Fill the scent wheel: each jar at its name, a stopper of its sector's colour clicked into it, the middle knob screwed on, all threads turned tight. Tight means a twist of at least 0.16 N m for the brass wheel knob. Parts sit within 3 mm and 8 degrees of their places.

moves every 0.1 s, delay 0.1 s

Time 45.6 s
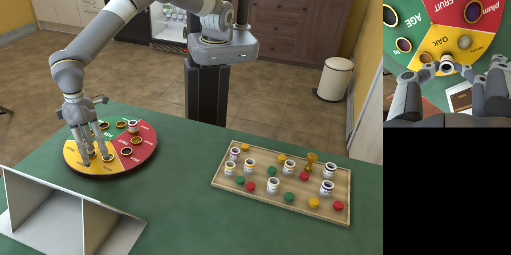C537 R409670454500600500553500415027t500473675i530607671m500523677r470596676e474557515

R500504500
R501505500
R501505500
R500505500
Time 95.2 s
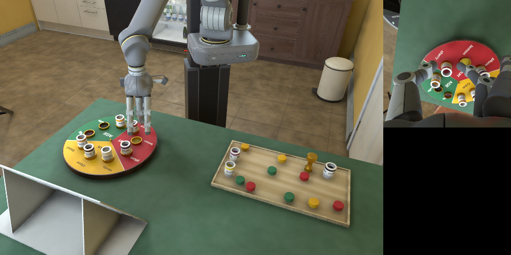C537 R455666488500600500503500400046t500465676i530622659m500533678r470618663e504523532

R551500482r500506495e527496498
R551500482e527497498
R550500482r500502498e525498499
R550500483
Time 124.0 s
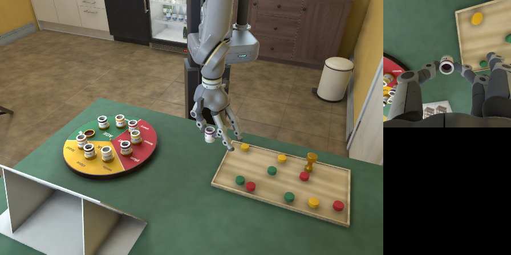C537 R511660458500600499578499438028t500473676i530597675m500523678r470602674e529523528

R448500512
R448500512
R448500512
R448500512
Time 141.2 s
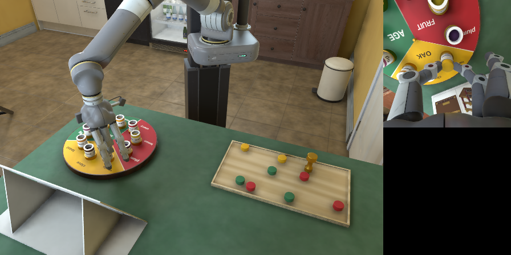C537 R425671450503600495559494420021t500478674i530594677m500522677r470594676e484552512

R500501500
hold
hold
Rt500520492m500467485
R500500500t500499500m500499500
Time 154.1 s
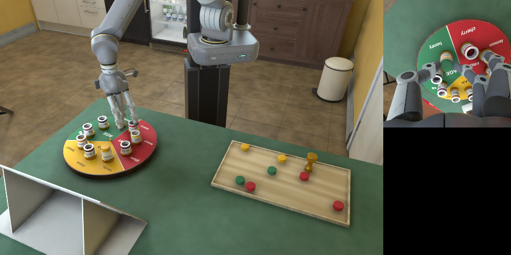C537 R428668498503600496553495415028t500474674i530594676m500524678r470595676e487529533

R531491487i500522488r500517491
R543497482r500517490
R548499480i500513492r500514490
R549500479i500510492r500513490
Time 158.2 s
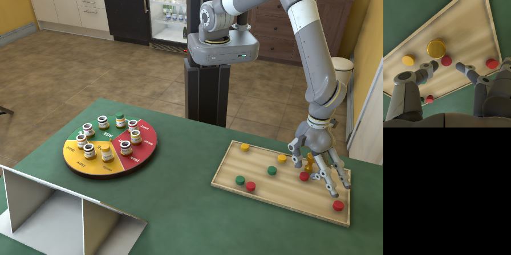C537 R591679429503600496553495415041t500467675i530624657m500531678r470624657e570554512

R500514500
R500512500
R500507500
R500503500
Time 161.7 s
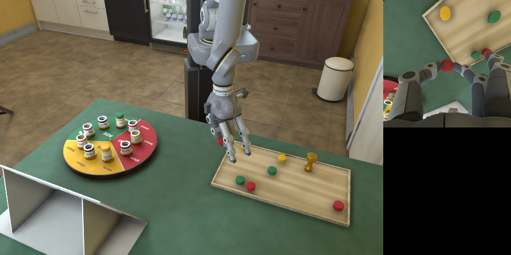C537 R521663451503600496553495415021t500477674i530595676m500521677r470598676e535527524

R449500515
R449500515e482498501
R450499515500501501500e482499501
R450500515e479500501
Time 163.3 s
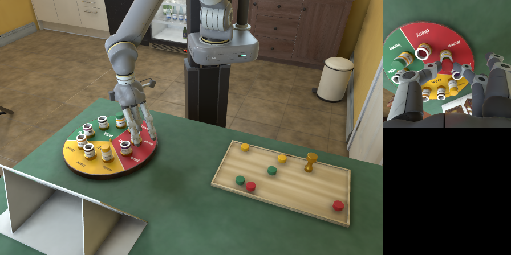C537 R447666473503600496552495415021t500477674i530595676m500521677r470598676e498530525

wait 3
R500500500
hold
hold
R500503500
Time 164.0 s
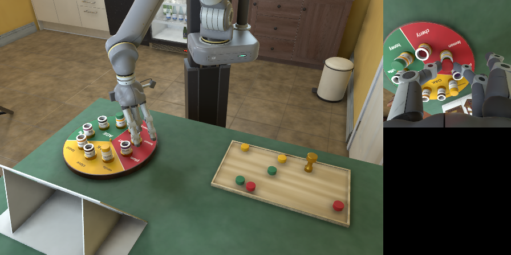C537 R447666473502600496552495415021t500477674i530595676m500521677r470598676e499530525

R500506500
R499506500
R499506500
R500506500
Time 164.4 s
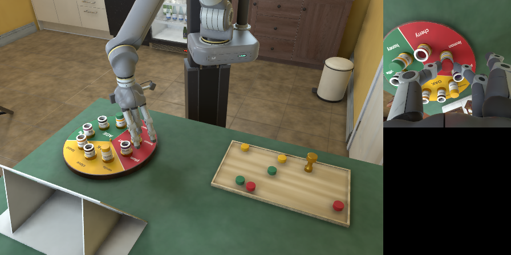C537 R446669473502600496552495415021t500477674i530595676m500521677r470598676e498531524

R501508500
R501510500
R500510500
R500514500
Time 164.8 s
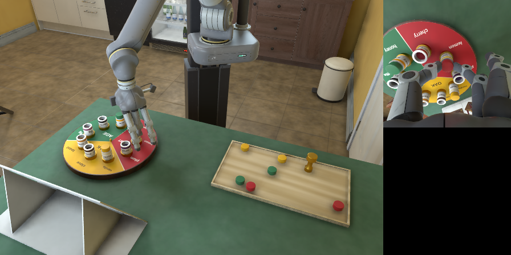C537 R447671473502600495552495415021t500477674i530595676m500522677r470598676e497532523

R500516500
R500517500
R500515500e500509492
R500509500
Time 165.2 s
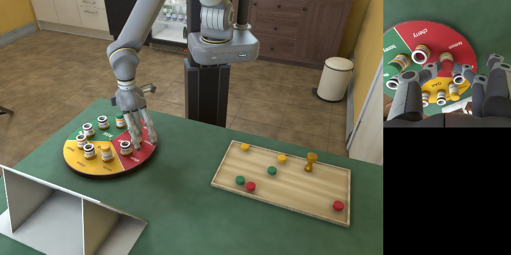C537 R447671473502600494552494415021t500477674i530595676m500521676r470598676e496533523

R500502500
R500501500
hold
hold
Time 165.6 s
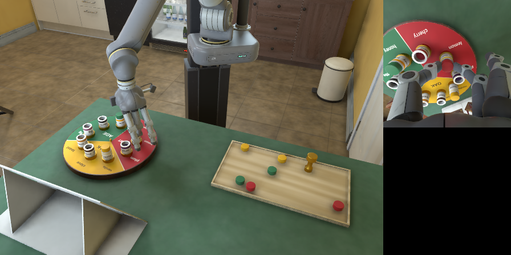C537 R447671473503600495552495415021t500477674i530595676m500521677r470598676e497533523

R500501500t500520492m500468486
R500500500t500501500m500499500
Rt500499500m500501500
R500498500t500498500m500502500
R500491500t500497500m500502500
R503484499t500493500i500508496m500506500r500508496
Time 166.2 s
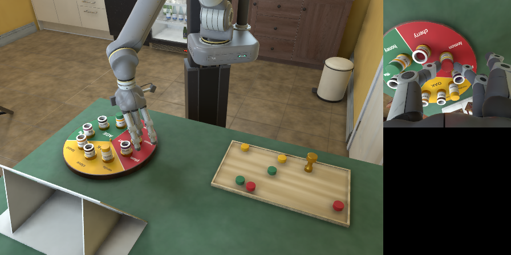C537 R447671473502600496552495415027t500475675i530595676m500524678r470598676e498532523

R519485497t500492501i500517491m500506500r500516491
R537491494t500494501i500522486r500520487
R549496492501501500500i500519487r500515489
R553498491500503500500r500510492
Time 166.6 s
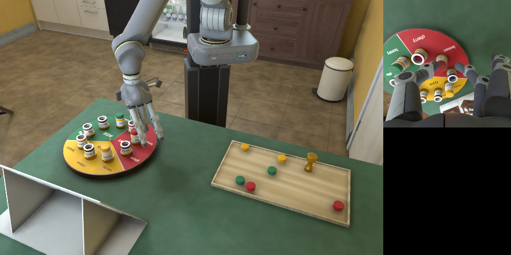C537 R455665471502600495552495415039t500468675i530610668m500530678r470612667e504528526

R553500491500503500500i500507494m500501500r500509492
R553500491500503499500i500504497r500505496
R553500491500503499500i500503497r500505496
R553500491500504500500i500503497e529497500
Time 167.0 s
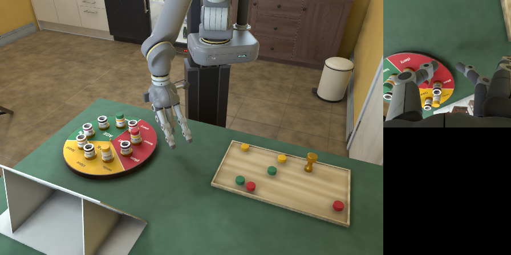C537 R478665467502600495548495413041t500467675i530622660m500531678r470621660e515524528

R553500491500504500500r500502498
R554500491500503500500r500502498
R553500491500503499500
R552500491500503499500r500503497
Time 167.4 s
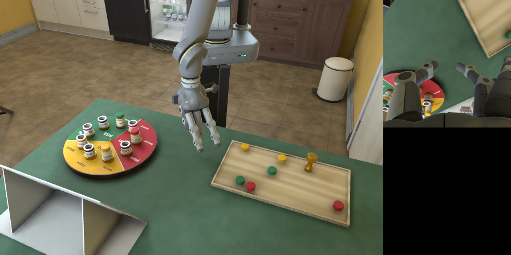C537 R502665464501600495543495410041t500467675i530625657m500531678r470622659e528523528

R553500491500503500500
R554500491500503500500
R554500491500503499500
R552500491500504499500
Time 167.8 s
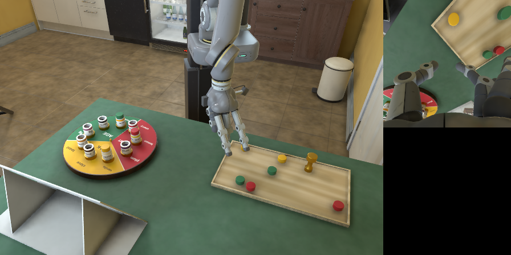C537 R526664460501600495539495408041t500467675i530625657m500531678r470622659e539524529

R552500491500504500500e529507500
R553500491500503500500e529508501
R554502491500503499500e527510500
R552504491500503499500e526511498
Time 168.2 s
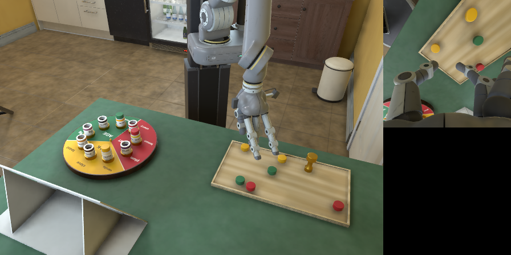C537 R549665456501600496533496406041t500467675i530625657m500531678r470622659e551527530

R550508491500503500500e526514496
R548513492
R537519494
R525522496499501499500
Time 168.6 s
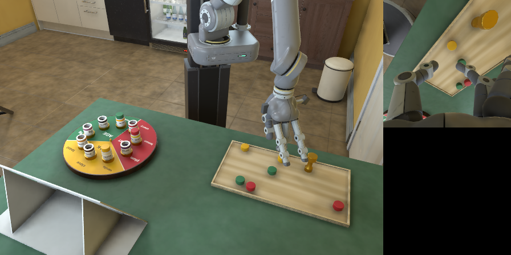C537 R571668452501600496529496404041t500467675i530625657m500531678r470622659e563533528

R512520498
R503515500
R499508500
hold
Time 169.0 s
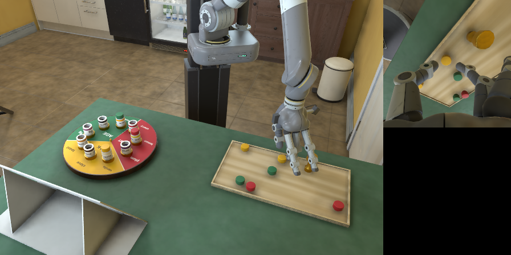C537 R578677451501600496528495404041t500467675i530625657m500531678r470622659e568539524

hold
hold
hold
R500504500
R500508500
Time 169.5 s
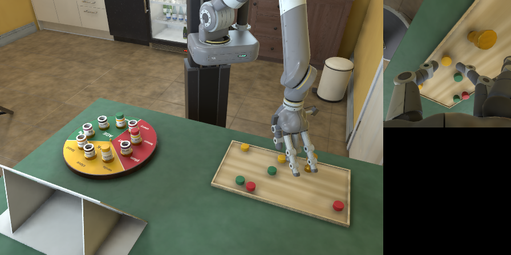C537 R578677451502600495528495404041t500467675i530625657m500531678r470622659e567539524

R500512500
R500514500
R499512500
R500508500
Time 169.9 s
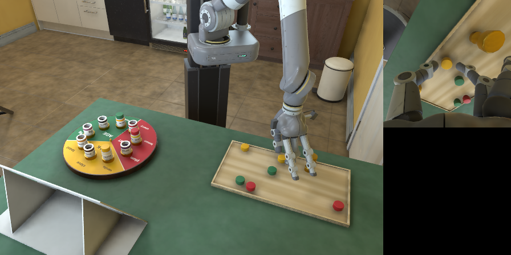C537 R578682451502600495528495404041t500467675i530625657m500531678r470622659e568542522

R500503500500499500500
hold
R500500500500500500500
hold
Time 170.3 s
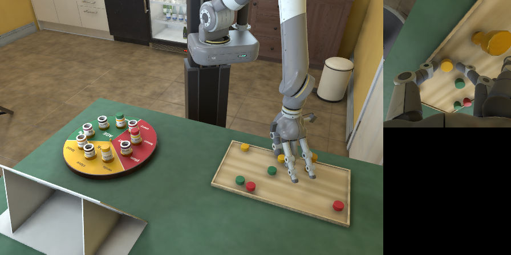C537 R578684451501600495529495404041t500467675i530625657m500531678r470622659e568543521

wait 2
Rt500508500m500493500r500503497
Rt500511500m500489500
Rt500511500m500489500
Rt500501500m500499500r500503497
Rt500510496i500497503m500483493r500501499
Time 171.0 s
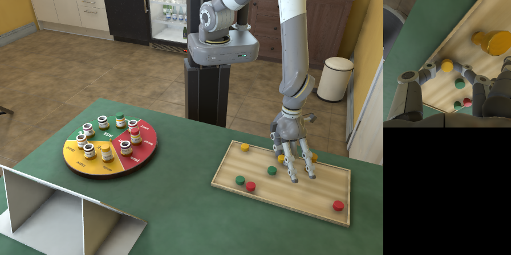C537 R578684451501600495529495404026t500475676i530625657m500524678r470622660e568543521

Rt500525488i500493506m500461479r500498501
Rt500539479i500493506m500445464r500495504
Rt500538479i500492506m500446464r500494505
R500495500t500538479i500492506m500446464r500495504
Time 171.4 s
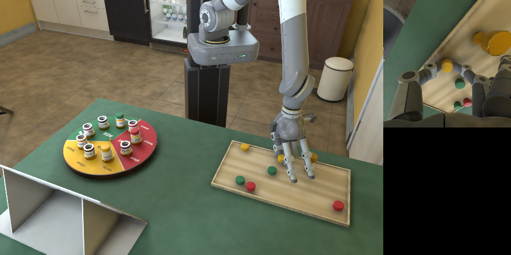C537 R578684451501600495529495404022t500477675i530619662m500521676r470616665e568543521

R499486500i500492506r500496503
R494475500i500492505
R486464500500501500500i500492505r500497502
R474462501i500492505
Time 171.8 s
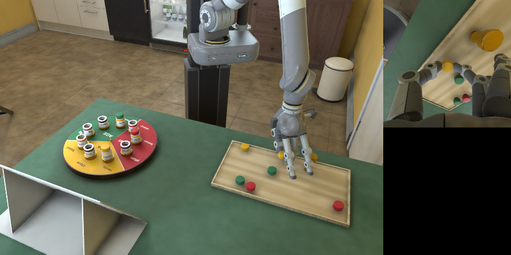C537 R577678451501600495529495404021t500477674i530610668m500521676r470610669e567539523

R462468501500502500500i500492505
R452478501501503500500
R448487500501504500500r500499501e479489502
R446494500501504500500e481493499
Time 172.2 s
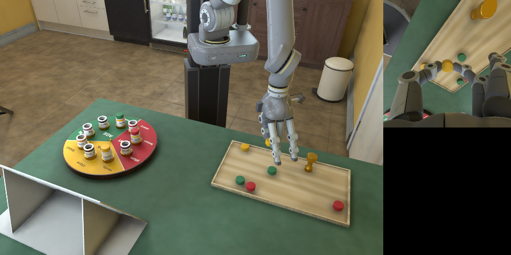C537 R562665451502600495526495404021t500477674i530601674m500521676r470608670e557530528

R446497501500503501500
R445499501500503501500
R445500501501504500500
R445500501500504500500
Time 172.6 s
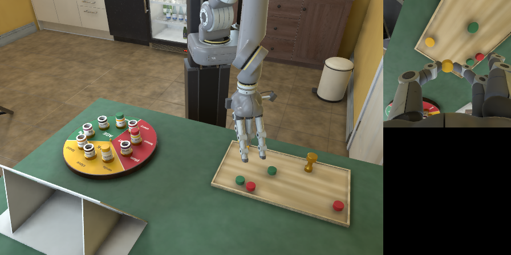C537 R538663451501600495521495402021t500477674i530599675m500521676r470606672e548527527

R446500501500504501500
R446500501500504501500
R446500501500504500500
R445500501500504500500
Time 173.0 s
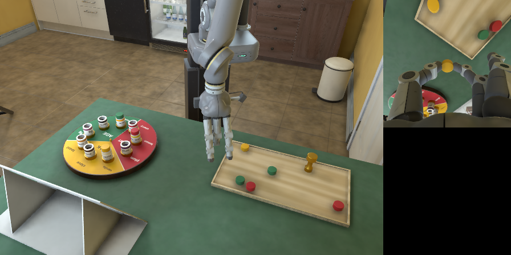C537 R514663452501600495515495401021t500477674i530599675m500521676r470606672e537527524

R445500501500504500500
R446500501500503501500e479507491
R446500501500503501500e479508491
R446500501500504500500e476509491
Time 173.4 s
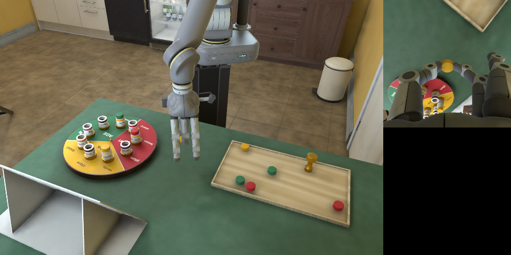C537 R489663452501600496509496401021t500477674i530599675m500521676r470606672e526529520

R445499501499504500500e474509491
R445500501499504501500
R446500501500504501500
R446500501500503500500
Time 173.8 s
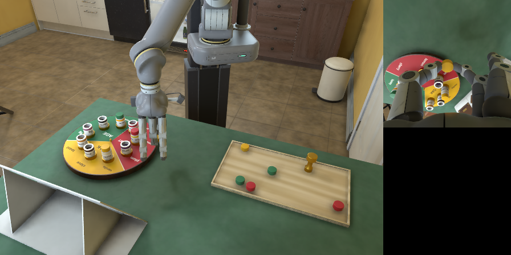C537 R465663453500600495504495400021t500477674i530599675m500521676r470606672e515534516

R445500501500503500500
R445500501499504500500
R447500501499504501500
R447500501500503501500
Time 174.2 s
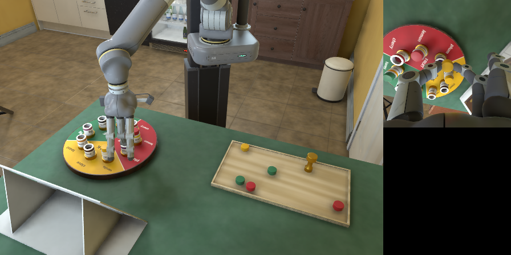C537 R441663453500600495498495400021t500477674i530599675m500521676r470606672e502541513

R447500501500502500500
R451502501499502500500
R458503501
R471504501
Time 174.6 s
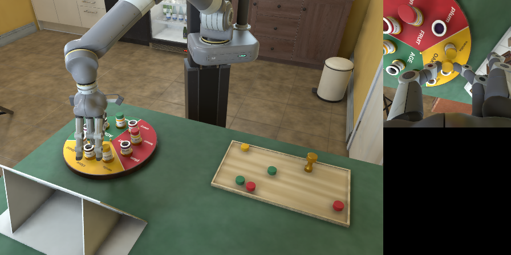C537 R418663453500600495494495400021t500477674i530599675m500521676r470606672e488550511

R484508500500500501500e491514496
R493508500e498509496
hold
hold
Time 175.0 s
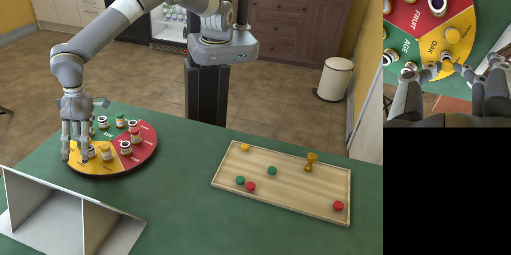C537 R409666453500600496494496400021t500477674i530599675m500521676r470606672e482557510

hold
hold
hold
hold
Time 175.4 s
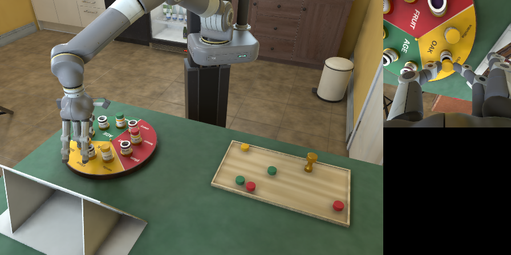C537 R409666453500600495494495400021t500477674i530599675m500521676r470606672e482556510

hold
R500503500
R500506500
R500507500
R500506500
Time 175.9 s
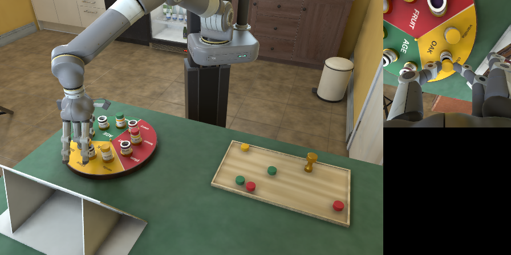C537 R409668453499600495494495400021t500477674i530599675m500521676r470606672e482557510

R500506500
R501507500
R501510500
R501515500
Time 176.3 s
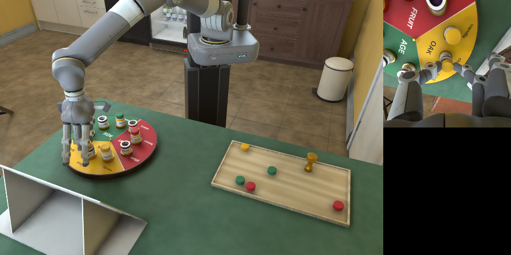C537 R409670453499600495494495400021t500477674i530599675m500522676r470606672e481558509

R501518501
R501521501
hold
R501518501m500448468r500502499
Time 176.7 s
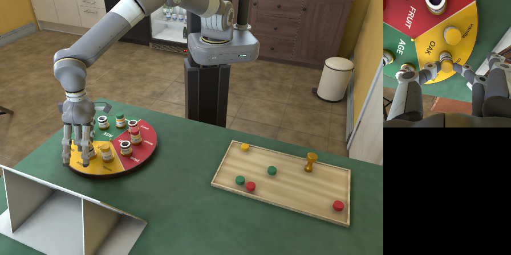C537 R409670453498600493494493400021t500476674i530599675m500520674r470606672e481558509

R501511501
R501504502
R501504501
R501504501
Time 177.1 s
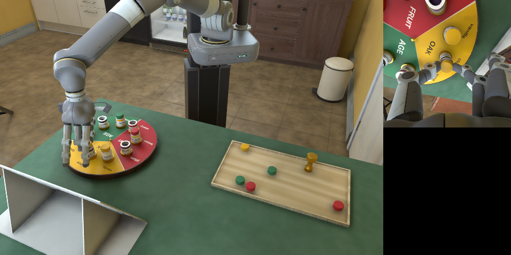C537 R409670453499600494494494400021t500476674i530599675m500520674r470607671e481558510

hold
hold
hold
hold
R500510501
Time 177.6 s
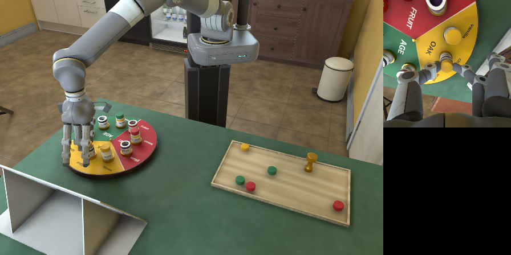C537 R409670453499600495494495400021t500476674i530599675m500520675r470608671e481558509

R500515501m500447467
R501519501
R501523501
R501523501
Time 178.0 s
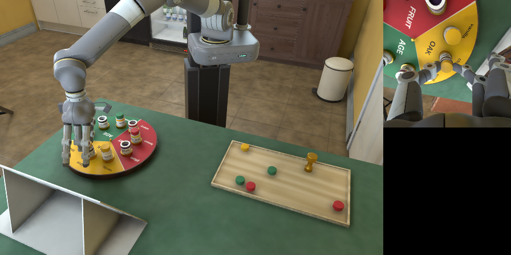C537 R409671453498600494494494400021t500476674i530599675m500520674r470608671e481558509

R501523501m500449469
hold
hold
R500524501
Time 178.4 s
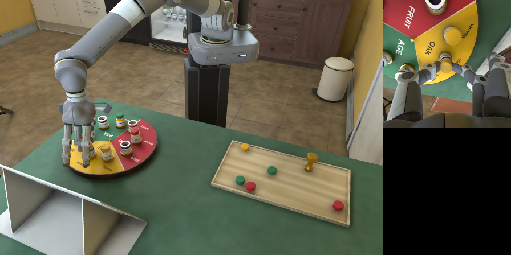C537 R409671453498600493494493400021t500475674i530599675m500519673r470608671e481558509

R500526501
hold
R500525501
Rm500452474
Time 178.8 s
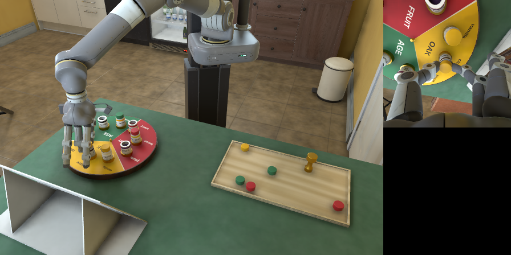C537 R409672453498600493494493400021t500474675i530599675m500518671r470608671e481559509

hold
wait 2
R501511501
R501501501
R501500501m500451472
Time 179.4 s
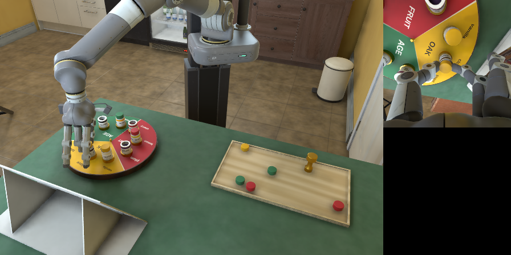C537 R409671453499600494494494400021t500474675i530599675m500518672r470608671e481559509

R501501502m500450469
R500500500t500538480m500446463
hold
R500500500
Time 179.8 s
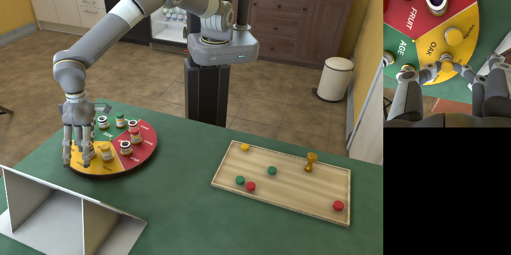C537 R409671453500600495494495400021t500476674i530599675m500521676r470608671e481559509

R500498500
R500496500
R500494500
R500493500
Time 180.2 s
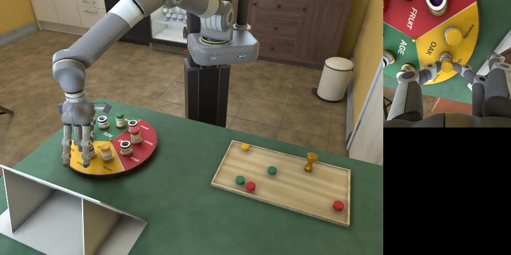C537 R409670453499600495494495400021t500476674i530599675m500521676r470608671e481558510

R500495500t500537481m500445462
R500498500
hold
hold
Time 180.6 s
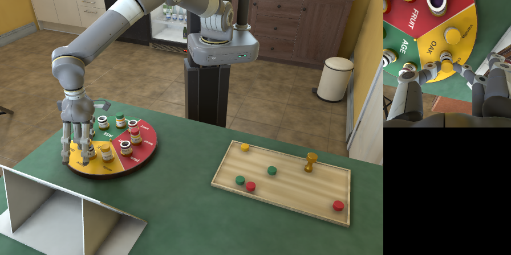C537 R409668453499600495494495400021t500476674i530599675m500521676r470608671e481557510

R500496500
R500493500m500445461
hold
hold
R500500500
